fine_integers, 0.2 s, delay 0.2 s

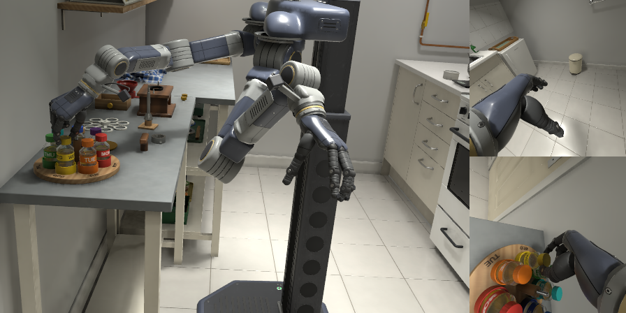R 627 221 112, 26 -23 -94, 67 75 0, 14, tips 15 26 124, 19 65 125, 7 45 63, -10 43 56, -22 41 51. L 64 647 184, 23 34 -91, 64 -76 -12, 96, tips 15 12 123, 21 -106 124, 4 -106 125, -13 -107 122, -28 -104 102. Base. Camera 289 1512 546, -8 -94 -34, -100 6 7
62701,22149,11228,10002,26250,-1788,1365,1465,2637,12416,1936,6513,12542,689,4493,6268,-969,4325,5597,-2162,4141,5079,6437,64661,18398,-26888,-9402,-4969,9600,1502,1196,12309,2112,-10563,12425,394,-10617,12531,-1257,-10692,12153,-2814,-10436,10222,0,0,0

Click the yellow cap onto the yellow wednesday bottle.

62568,22070,11880,9998,26246,-1808,10,1699,3490,12232,1585,5645,12321,687,4496,6260,-979,4344,5577,-2131,4141,5072,6281,64570,18469,-26881,-9406,-4982,9600,1501,1195,12310,2112,-10562,12425,394,-10616,12531,-1257,-10692,12153,-2815,-10436,10223,-18,0,-1
